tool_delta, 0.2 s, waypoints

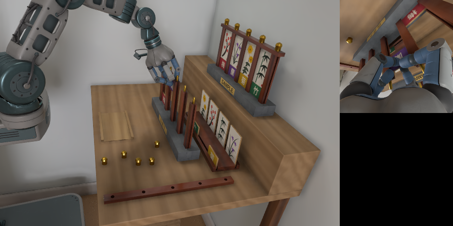R 38 413 935, 44 90 1, 86 -42 29, 0, tips 0 2 151, 21 0 125, 0 19 162, -21 0 125. Base. Camera 595, 5 50 86, 100 -9 0

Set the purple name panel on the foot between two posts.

R506480542500500500500t500502498i500500500m500493497r500500500 B500500500
